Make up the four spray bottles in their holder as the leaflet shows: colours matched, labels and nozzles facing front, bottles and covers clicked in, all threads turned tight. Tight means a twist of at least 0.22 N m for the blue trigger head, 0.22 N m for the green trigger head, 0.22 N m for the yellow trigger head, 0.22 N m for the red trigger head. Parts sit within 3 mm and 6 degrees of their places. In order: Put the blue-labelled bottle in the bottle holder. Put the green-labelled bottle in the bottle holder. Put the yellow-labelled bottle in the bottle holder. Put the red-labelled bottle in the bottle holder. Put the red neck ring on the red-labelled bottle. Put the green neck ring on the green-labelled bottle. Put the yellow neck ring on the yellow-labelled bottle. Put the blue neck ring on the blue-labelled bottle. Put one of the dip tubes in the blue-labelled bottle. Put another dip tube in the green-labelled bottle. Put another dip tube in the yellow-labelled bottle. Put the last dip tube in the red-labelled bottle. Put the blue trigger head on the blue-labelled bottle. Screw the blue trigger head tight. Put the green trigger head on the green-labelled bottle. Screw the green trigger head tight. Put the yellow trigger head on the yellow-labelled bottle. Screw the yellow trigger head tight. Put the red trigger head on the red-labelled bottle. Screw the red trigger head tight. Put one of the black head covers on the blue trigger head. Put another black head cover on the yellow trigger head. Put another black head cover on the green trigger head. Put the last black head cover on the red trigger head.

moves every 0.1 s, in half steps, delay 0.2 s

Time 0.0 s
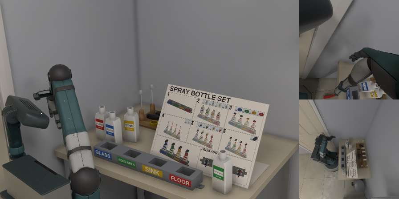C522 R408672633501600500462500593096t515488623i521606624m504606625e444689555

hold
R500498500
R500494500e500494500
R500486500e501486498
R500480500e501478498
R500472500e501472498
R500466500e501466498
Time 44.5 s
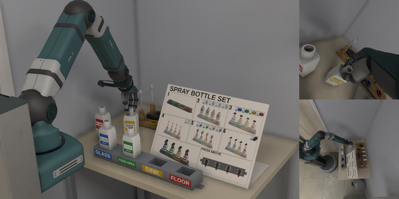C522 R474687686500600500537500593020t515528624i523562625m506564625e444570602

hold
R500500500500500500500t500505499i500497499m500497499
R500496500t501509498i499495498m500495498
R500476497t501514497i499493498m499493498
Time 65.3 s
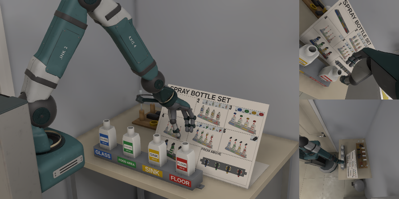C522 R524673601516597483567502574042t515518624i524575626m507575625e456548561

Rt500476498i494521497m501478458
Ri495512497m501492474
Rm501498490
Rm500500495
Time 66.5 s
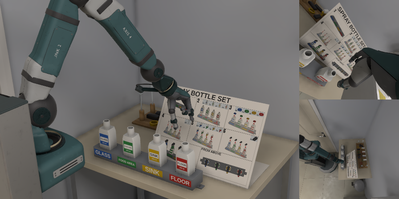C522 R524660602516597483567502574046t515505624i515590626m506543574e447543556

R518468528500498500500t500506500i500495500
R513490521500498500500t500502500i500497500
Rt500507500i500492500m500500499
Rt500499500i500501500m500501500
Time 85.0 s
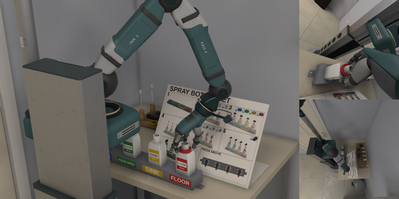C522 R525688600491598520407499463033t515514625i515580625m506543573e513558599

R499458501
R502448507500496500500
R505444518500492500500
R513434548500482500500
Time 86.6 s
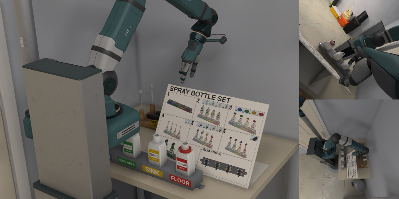C522 R532643661484598513447502415035t515513625i515581625m506543574e493552626

R480576610501478501500
R476600590501482501500
R476616573501484501500
R478626556501488501500
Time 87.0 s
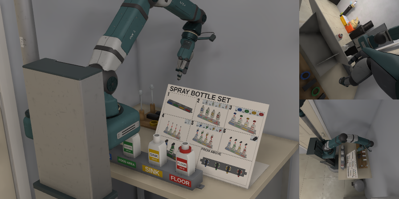C522 R528652687481598509464502407035t515513625i515581625m506543574e495565645

R480628542500490500500
R484624529500492500500
R488614519
R493600510500496500500
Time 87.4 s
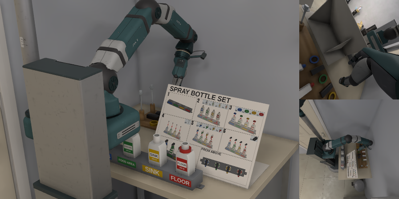C522 R522677700480598506473500404035t515513625i515581625m506543574e496583658

R496584504
R497568503
R499552501
R500536500
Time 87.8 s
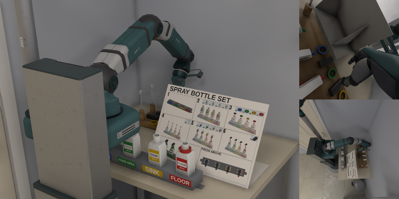C522 R520698703479598505476499403035t515513625i515581625m506543574e498597665

R500522500
R500512500
R500508500
hold
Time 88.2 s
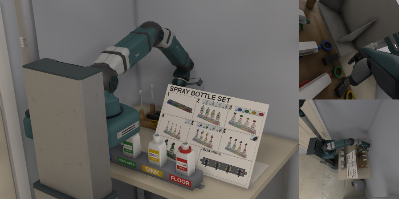C522 R520706704479598505476500403035t515513625i515581625m506543574e498603666

hold
hold
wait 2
R499516499
R499530499
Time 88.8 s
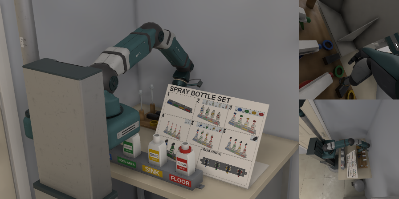C522 R520707704479598505476500403035t515513625i515581625m506543574e498604666

R500534500
R501530499
R500526497
R500522500
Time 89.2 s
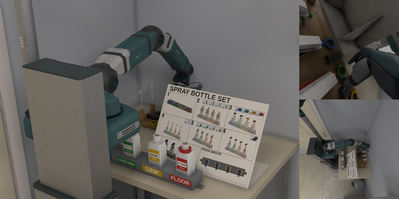C522 R520712704479598505476500403035t515513625i515581625m506543574e498608667

R500516500
R500510500
R500504500
Rt501505500i501495500
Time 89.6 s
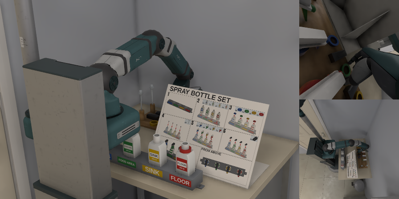C522 R520717703479598505476500403035t515513625i515581625m506543574e499612667

hold
hold
Rt501505500i501495500
Ri500495500
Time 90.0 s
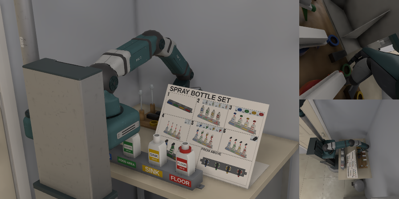C522 R520717703479598505476500403032t514514625i515579625m506543574e499612667

Rt501505500i500495500
Rt501505500i500495500
Ri500495500
Rt501505500i501494500
Rt501506500
Ri501494500
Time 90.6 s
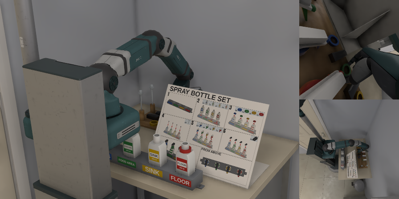C522 R520717703479598505476500403027t514517625i515575626m506543574e499612667

Rt500507500i500494500
Rt501504499i501496499
Rt501508498i501492498m500500498
Rt501509498i501490498m500500497
Rm500500497
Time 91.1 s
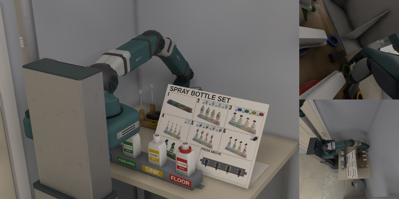C522 R520716703479598505476500403023t514520625i515573626m506543574e499612667

Rm500500497
Rm500500497
hold
R500500500m500500497
R499484499
R496464496t501508499i501493499m500500497
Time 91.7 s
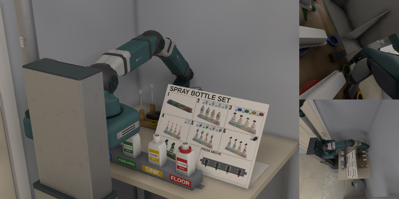C522 R520717703479598505476500403022t514521625i515572625m506543569e499612667

R475448485503496500500t501505499i500495499
R452442472503492500500m500501499
R425438454503488500500m500501501
R410438438504486498500t501506499i501495499
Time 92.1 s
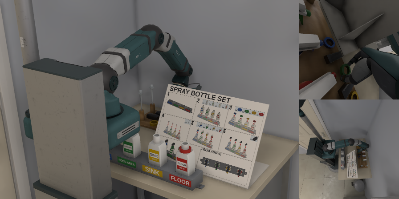C522 R518710702480598506478501403022t515520625i515572625m506544566e497604666

R407436427504486498500t500507499i501494499m500500501
R413434421501486499500i501493499
R425432413500490500500t500508499i501492499m500500499
R442432407500492500500t501509499i501491499m500500498
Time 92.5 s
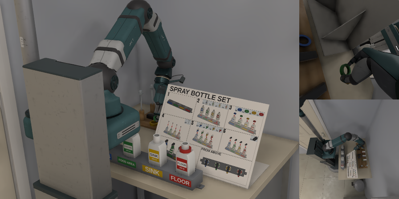C522 R500698691481598507487505401023t515520624i515572625m506544566e487579661

R459436404m500500497
R470440403497500503500m500501498
R479450406494504503500m500501498
R483460410493506502500
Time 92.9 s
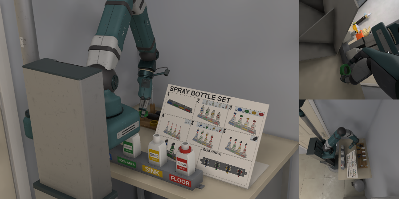C522 R487684672481598508493507401022t515521625i515572626m506544565e477558647

R485472417494506503500
R483480424494504503500
R482490434496504502500
R482496440496504502500
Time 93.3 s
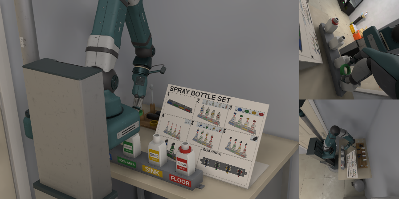C522 R482675653480598506489504401023t515521625i515572626m506545563e474548633

R484502450496502502500t500508499i501493499
R486508459496502502500t500505499i501495499m500499501
R489512471i501496499m500499503
R491514480497500500500m500499504
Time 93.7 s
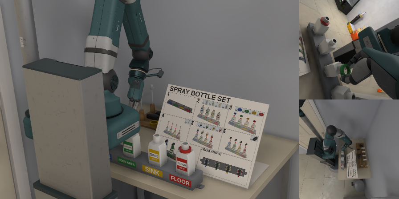C522 R479674641479598505487502401023t515521625i515572626m506545563e472544627

R494512489
R498508496
R500504500
hold
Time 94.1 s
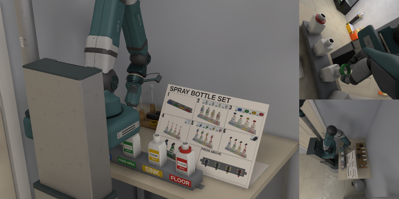C522 R477676636479598503486500401023t515520624i515572625m506544566e472545628

hold
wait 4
R501508499500502500500
R503514497499502501500
R503516497
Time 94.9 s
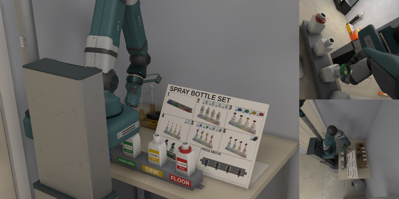C522 R477677636479598503486500401023t515520624i515572625m506544567e472545628

R500514500
R500514500
R500516500
R500520500
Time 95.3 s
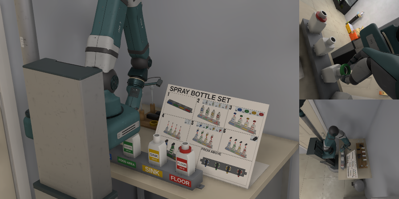C522 R477680635478598502486499401023t515520624i515572625m506544567e474547631

R500524500
R500522500
R500518500
R500514500
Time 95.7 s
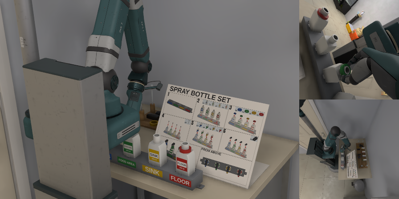C522 R477684635478598502486499401023t515520624i515572625m506544567e476550635

R500508500
hold
Rt501504499i500495499m500500501
R500500500
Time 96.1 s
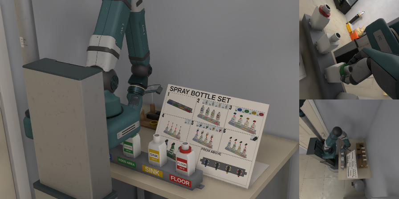C522 R477687635478598502486499401023t515520624i515572625m506544567e477552638

hold
Rt501504500i500497500
Rt500501500i500499500
Rt499499500i500501500
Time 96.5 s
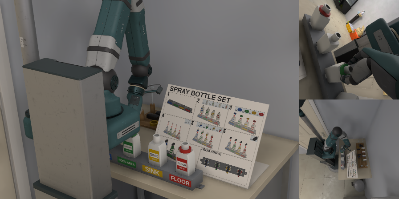C522 R477687635478598503486499401023t515520624i515572625m506544568e477552638

Rt499497500i500503500
Rt500495500i501505500
Rt500495500i500506500m500500503
Rm500499505
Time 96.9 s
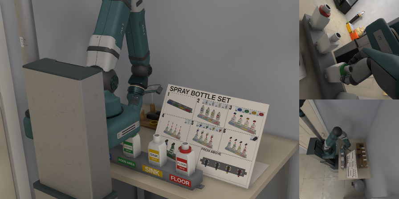C522 R477687635478598503486499401025t514519624i515574625m506544568e477552638

Ri500502500
Rt501498500i500503500m500500503
Ri500502500m500500502
R500494500
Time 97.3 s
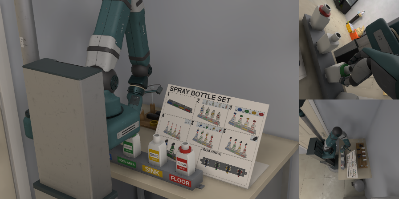C522 R477687635478598503486499401032t514514624i515579625m506543572e477552638

R500476500t500499500
R500458500
R502452507
R503454520503496500500
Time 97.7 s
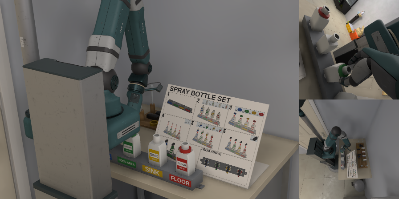C522 R477685636478598503486499401034t515513624i515581625m506543574e476550636

R509456549514484505500
R512458575527468509500
R511472590541454511500
R514488596550444511500
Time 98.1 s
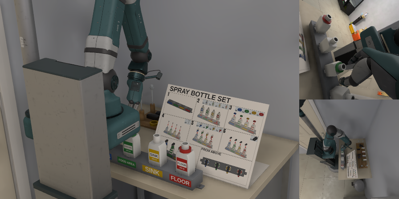C522 R478674643476597508494506400035t515512624i515581625m506543574e472545627

R514504596553438508500
R516516594553436505500
R516526591550434500500
R516534589548432496500
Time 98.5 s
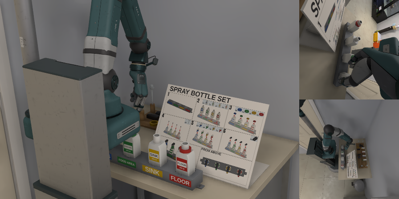C522 R481672664462588528531540414035t515512624i515581625m506543574e469542623

R516542586548430490500
R515546583545430484500
R517546582540430480500
R520548581539430476500
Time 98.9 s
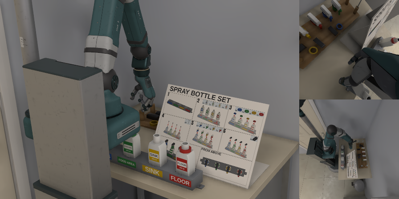C522 R484679682450580533567560457035t515512624i515581625m506543574e471545629

R522548579536432471500
R525546576534434466500
R529542571530436462500
R532540565527440459500
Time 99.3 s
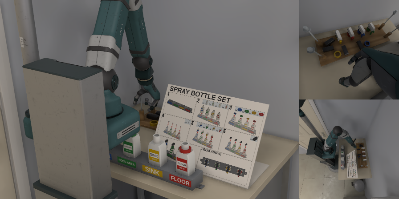C522 R488689699449582527586550512035t515512624i515581625m506543574e475553640

R532538557523448461500
R527536547520458464500
R522534535516466468500
R519536526512472473500
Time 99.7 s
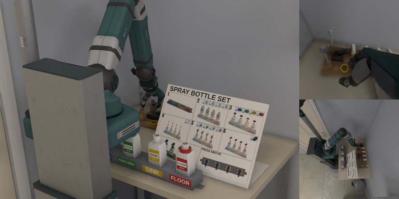C522 R494697713463590523582520553035t515512624i515581625m506543574e479562651

R513536515508480480500
R507532507505488486500
R503522503504494493500
R501514501
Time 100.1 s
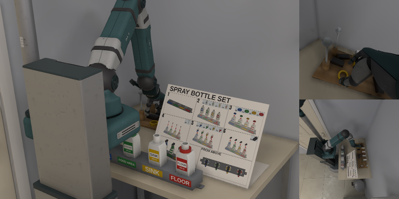C522 R498705718475594523573502569035t515512624i515581625m506543574e482571657

hold
hold
hold
hold
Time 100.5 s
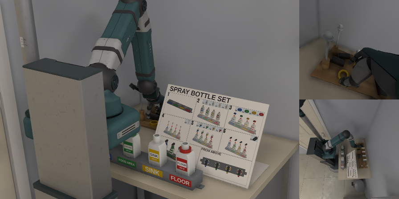C522 R499707718477594524572500570035t515512624i515581625m506543574e483574659

hold
R500516500
R500530500
R500534500
R500530500
R499526499
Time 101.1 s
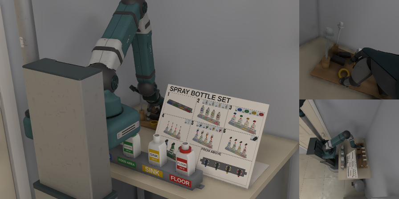C522 R498710718476594524572500570035t515512624i515581625m506543574e484577661

R499522499
R500516500
R501508501
hold
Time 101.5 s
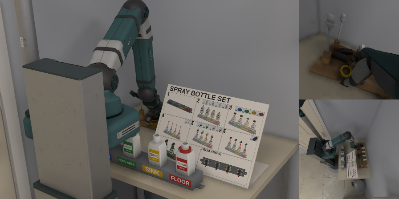C522 R498716718476594524572500570035t515512624i515581625m506543574e485582664

R500504500
Rt500505500i500495500
hold
Rt500505500i500495500
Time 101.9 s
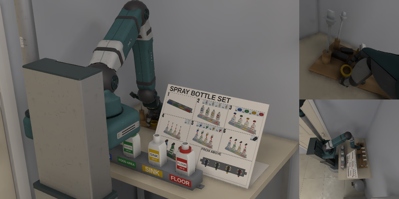C522 R498717718477594524572500570034t515512624i515580625m506543574e485583664

Rt500504500i500495500
Rt500499500i500495500
Rt500499500i500495500
Ri500495500
Ri500495500
R497504497i500494500
Ri500494500
Ri500493500
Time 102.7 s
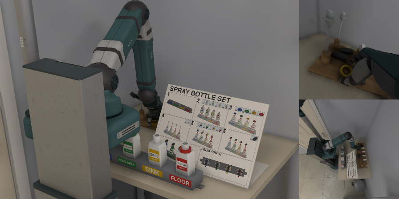C522 R499717718477594525572499570029t515515624i515576626m506543574e485583664

Ri500493500
Ri500492499
Ri500492499
Ri500492499
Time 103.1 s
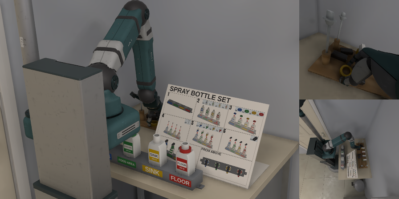C522 R499717718477594525572499570028t515515624i515572626m506543574e485583664

Rt500504500i500496499
Rt500509499i500493498m500500498
Rt501511499i501492498m500500497
Rm500500497
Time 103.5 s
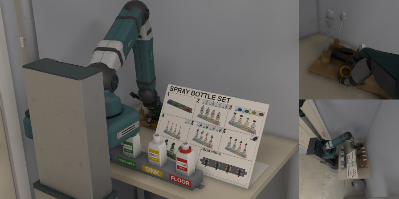C522 R499717718477594525572499570026t515514625i515568626m506543574e485583664

Ri501491498m500500497
Rt500509499m500500497
Rm500500497
hold
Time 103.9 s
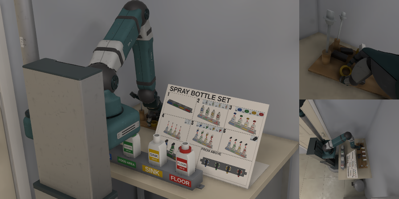C522 R499717718477594525572499570024t515516625i515568626m506543570e485583664

R499500499m500500497
R497480497496496499500
R496458496491490495500t500507499i501492498m500500497
R489440479480472484500t500505499i500494499m500501498
R482436458468454476500i500495499m500501500
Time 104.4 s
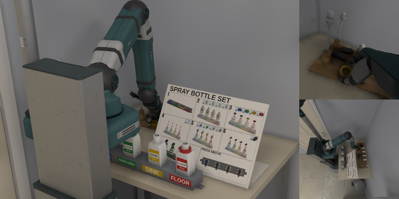C522 R498716718477594523571500571024t515516624i515568625m506543566e485581663

R477440440461442472500m500500502
R475448427459436473500i501494499
R478454419460432476500t500507500i501493499
R482456417460430479500i501492498m500501500
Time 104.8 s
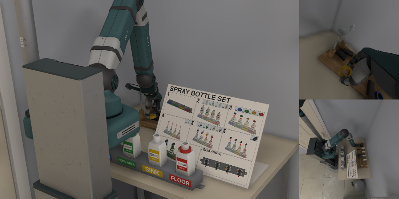C522 R496705711486599503553505585025t515516624i515568625m506544565e480567654

R485458417458430483500t500508499m500501499
R489460415460428487500t500509499i501491498m500501498
R490462414460428490500m500501498
R496462414462428494500m500500498
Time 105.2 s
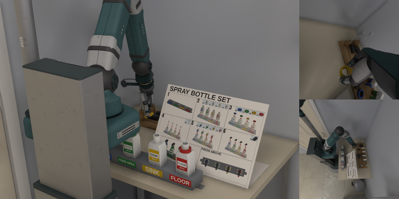C522 R492694691512595471504529596025t515516625i515567625m506544566e476555644

R500464415462428500500m500500498
R504464414463430504500
R510464413464432510500
R513466413465434514500
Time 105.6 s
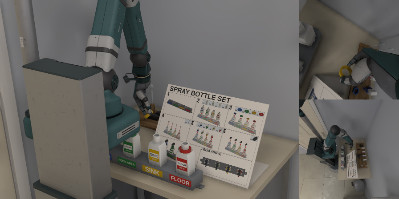C522 R492686673536584459460553575025t515516624i515567625m507545564e473548634

R514468415468438519500
R514472415468442525500
R516476419473448529500
R514480423477456533500
